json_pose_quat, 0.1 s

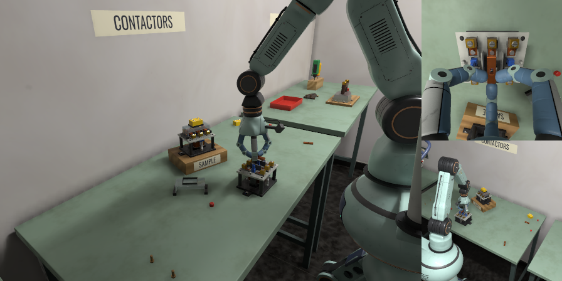R 347 94 99, -9 0 -100, 51 86 -5, 12, tips 0 -15 132, 13 7 132, -11 6 133. Base. Camera 3 807 512, 54 -74 -41, -81 -58 -3
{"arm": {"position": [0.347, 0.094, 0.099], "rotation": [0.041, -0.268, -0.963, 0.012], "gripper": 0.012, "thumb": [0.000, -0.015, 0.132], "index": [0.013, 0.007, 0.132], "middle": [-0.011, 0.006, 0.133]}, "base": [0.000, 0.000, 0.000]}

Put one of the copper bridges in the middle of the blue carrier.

{"arm": {"position": [0.346, 0.094, 0.096], "rotation": [0.028, -0.268, -0.963, 0.013], "gripper": 0.000, "thumb": [0.000, -0.013, 0.131], "index": [0.009, 0.002, 0.128], "middle": [-0.010, 0.006, 0.132]}}
